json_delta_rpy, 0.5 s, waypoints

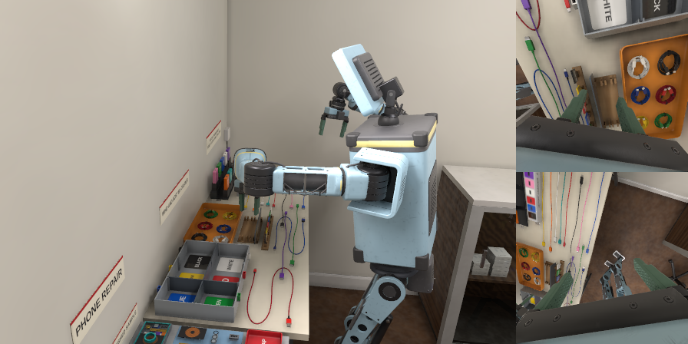R 346 -432 341, 9 15 -98, -63 -76 -17, 110. L 480 142 147, 0 0 -100, 100 -5 0, 54. Base. Camera -210 1465 872, 42 -84 -35, -89 -45 3

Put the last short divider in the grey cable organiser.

{"right": {"position": {"x": 0.0, "y": -0.1, "z": -0.1}}, "left": {"position": {"x": 14.1, "y": -122.9, "z": 13.9}, "rotation": {"roll": -0.2, "pitch": -0.5, "yaw": 23.1}, "grip": 0.57}}
